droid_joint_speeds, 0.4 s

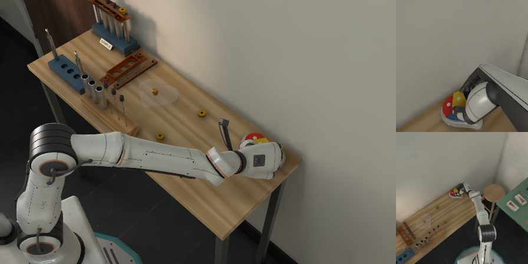R joints 18 14 107 72 27 -40, 760 -63 850, 42 59 -69, 83 -56 2, 28, tips 21 31 177, 21 98 178, 9 63 93, -14 59 83, -31 58 75. Torso joints 263. Base. Camera 180 -701 1968, 30 55 -78, 87 -49 -1

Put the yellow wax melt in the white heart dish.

[0.00, 0.01, 0.01, 0.05, 0.00, -0.05, 0.91, 0.000, 0.000, 0.000, 0.000, 0.000, 0.000, 0.000, 0.000, 0.010, 0.000, -0.003, 0.006, 0.001, -0.002, 0.007, 0.000, 0.000, 0.000, 0.000]
